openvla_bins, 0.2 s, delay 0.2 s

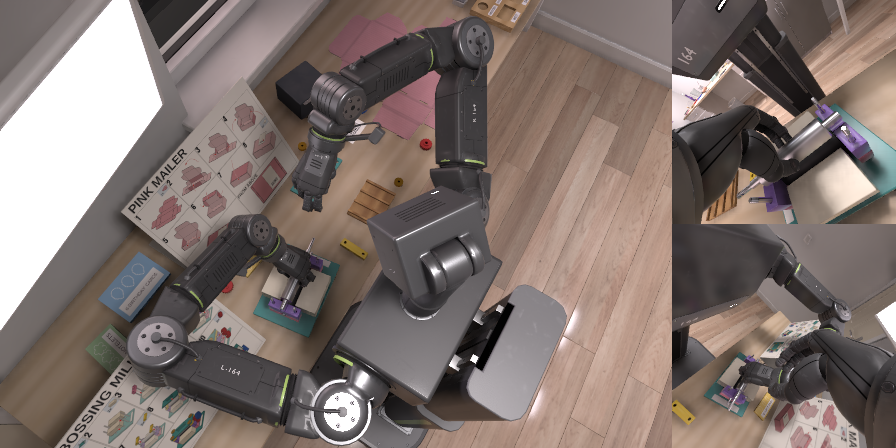R -29 -50 894, -2 38 92, -43 83 -35, 22, tips 13 22 105, 20 57 106, 5 57 105, -8 34 56, -18 33 50. L -94 126 1113, -2 38 93, -92 -36 13, 23, tips 13 -21 104, 19 -57 105, 4 -56 105, -8 -36 47, -18 -35 43. Base. Camera 1178, 2 -38 -92

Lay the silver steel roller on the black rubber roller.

128 128 128 128 128 128 70 128 128 128 128 128 128 128 128 128 128 128 128 128 128 128 127 130 132 128 128 128 25 128 128 128 128 128 128 128 128 128 128 128 128 128 128 128 128 128 128
